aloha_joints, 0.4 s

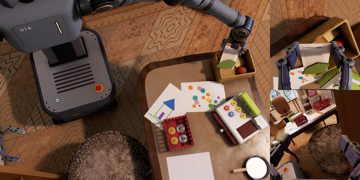R joints -22 39 84 139 -65 87, 403 -249 162, 50 86 -7, 78 -48 -40, 106. L joints -15 71 40 89 -62 -91, 241 768 110, 4 7 -100, 63 77 8, 69. Torso joints 470. Camera 694 146 1523, -27 9 -96, 30 95 0
[-0.255, 1.246, 0.697, 1.551, -1.079, -1.595, 0.65, -0.376, 0.687, 1.461, 2.428, -1.143, 1.511, 1.00, 0.470]

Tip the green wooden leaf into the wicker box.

[-0.332, 1.268, 0.698, 1.603, -1.053, -1.319, 0.58, -0.376, 0.686, 1.460, 2.427, -1.143, 1.511, 1.00, 0.470]
